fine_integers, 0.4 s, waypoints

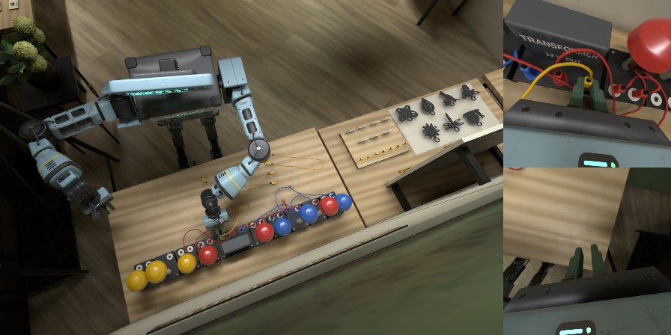R 475 -395 1002, 17 9 -98, 49 -87 0, 16. L 673 44 857, 69 8 -72, 13 -99 1, 13. Base. Camera 848 85 2208, -33 13 -94, 24 97 5
47473,-39472,100229,-29779,-7791,-2853,1579,67258,4445,85724,-28703,-1859,-11642,1281,0,0,0

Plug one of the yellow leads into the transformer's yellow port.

47531,-39457,100241,-29781,-7792,-2848,1579,67079,4439,83863,-28777,-1846,-11369,0,-7,-13,0
